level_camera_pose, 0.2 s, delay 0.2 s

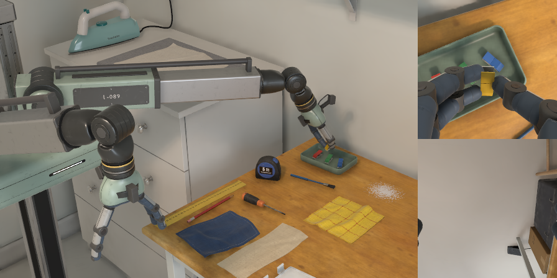R -201 781 1058, 0 100 0, 75 0 66, 126, tips 0 -75 146, 12 74 147, -12 74 147. L 302 975 1737, 45 89 9, 31 -6 -95, 8, tips 0 13 146, 12 -12 147, -12 -13 146. Camera 1056, -3 48 88, 100 6 0
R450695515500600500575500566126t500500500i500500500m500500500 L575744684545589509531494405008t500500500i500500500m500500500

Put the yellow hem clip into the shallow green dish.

L575747684545589509531494405000t500490496i500508497m500507497
